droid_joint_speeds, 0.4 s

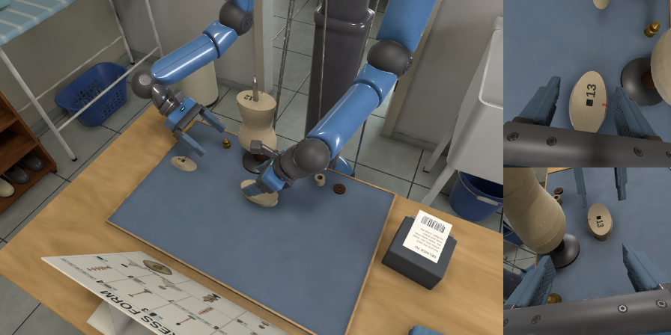R joints 22 3 82 53 -105 74, 422 -165 129, 0 83 -55, 100 0 0, 89. L joints -11 7 79 39 -80 96, 466 -4 91, -1 -63 -77, -100 1 0, 69. Torso joints 835. Base. Camera 930 278 821, -53 -33 -78, -48 88 -5

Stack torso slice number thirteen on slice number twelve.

[0.00, 0.00, 0.00, 0.00, 0.00, 0.00, 0.05, 0.18, -0.04, -0.27, 0.51, 0.10, -0.44, 0.16, 0.000, 0.000, 0.000, 0.000]
